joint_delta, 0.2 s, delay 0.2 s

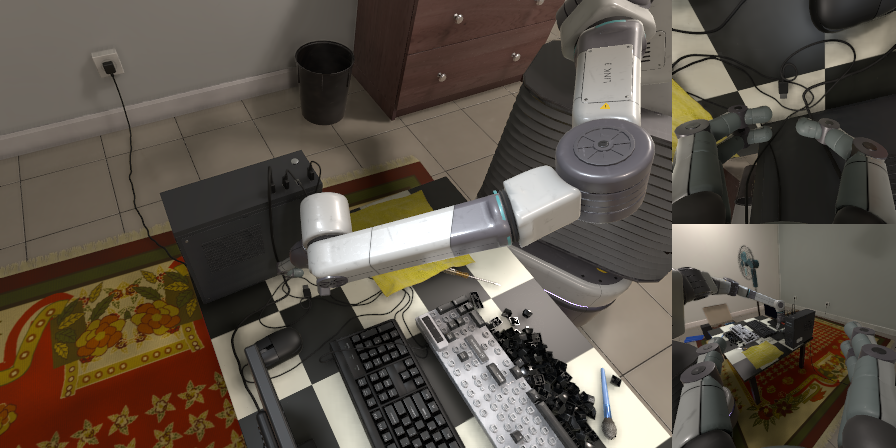R joints 74 20 -15 102 117 -86 46, 651 -38 489, -28 96 -7, 96 28 3, 126, tips 0 -75 146, 12 74 147, -12 74 147. L joints -42 68 48 75 -78 58 3, 425 721 85, 19 -8 -98, 73 68 8, 23, tips 0 21 129, 12 -19 131, -12 -19 130. Torso joints 5. Camera 170 1085 839, 29 -53 -80, -84 -54 5

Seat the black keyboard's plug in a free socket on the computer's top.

L521536446451557513525501t500500500i500500500m500500500
